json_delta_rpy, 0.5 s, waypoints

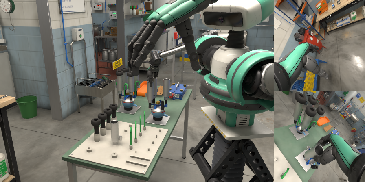R 221 -646 278, 2 -1 -100, -6 -100 1, 37, tips 16 19 125, 24 72 125, 6 71 126, -10 43 56, -22 42 51. L 382 458 668, 0 1 -100, -100 0 0, 96, tips 15 12 123, 21 -106 124, 4 -106 125, -13 -107 122, -28 -104 102. Base. Camera 486 902 780, -11 -94 -34, -99 11 -1

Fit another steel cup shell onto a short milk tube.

{"right": {"position": {"x": 2.7, "y": 3.2, "z": 40.5}, "rotation": {"roll": 0.1, "pitch": 0.1, "yaw": 10.5}, "grip": 0.53, "thumb": {"thumb_x": 0.1, "thumb_y": -7.4, "thumb_z": 0.1}, "index": {"index_x": 0.2, "index_y": 8.2, "index_z": 0.1}, "middle": {"middle_x": 0.1, "middle_y": 8.1, "middle_z": 0.1}, "ring": {"ring_x": 0.0, "ring_y": 0.0, "ring_z": 3.0}, "little": {"little_x": 0.0, "little_y": -1.0, "little_z": 4.0}}, "left": {"position": {"x": 0.6, "y": -0.1, "z": -0.3}, "rotation": {"roll": -0.3, "pitch": 0.0, "yaw": 0.0}}, "base": {"forward": -0.1, "left": -0.1, "turn_left": 0.0}}
